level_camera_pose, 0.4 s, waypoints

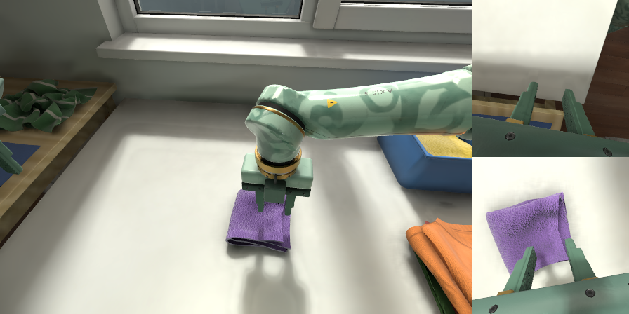R 76 392 244, 8 100 -2, 98 -9 -19, 42. L -328 245 197, 0 100 -1, -17 -1 -98, 36. Base. Head 6 46. Camera 461, 0 72 70, 100 0 0
R519598311508600498598491481042 L418561299500600499483499402036 B500500500 E500500

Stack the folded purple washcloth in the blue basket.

R503601313517599497597483481045 E501500
